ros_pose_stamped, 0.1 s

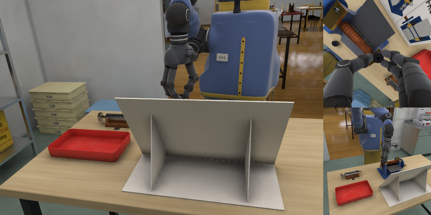R 768 -39 176, 0 0 -100, 85 -53 0, 20, tips 0 -22 177, 15 22 177, -15 20 177. Camera 1589 312 492, -82 -43 -38, -44 89 -7
pose: {position: {x: 0.7680, y: -0.0394, z: 0.1759}, orientation: {x: -0.873, y: -0.487, z: -0.002, w: 0.001}}
gripper: {position: 0.0200}
thumb: {thumb_x: 0.0000, thumb_y: -0.0215, thumb_z: 0.1765}
index: {index_x: 0.0152, index_y: 0.0217, index_z: 0.1774}
middle: {middle_x: -0.0152, middle_y: 0.0202, middle_z: 0.1773}

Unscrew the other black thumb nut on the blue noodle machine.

pose: {position: {x: 0.7690, y: -0.0390, z: 0.1776}, orientation: {x: -0.874, y: -0.485, z: -0.003, w: 0.000}}
gripper: {position: 0.0047}
thumb: {thumb_x: 0.0000, thumb_y: -0.0074, thumb_z: 0.1714}
index: {index_x: 0.0152, index_y: 0.0119, index_z: 0.1740}
middle: {middle_x: -0.0152, middle_y: 0.0112, middle_z: 0.1738}
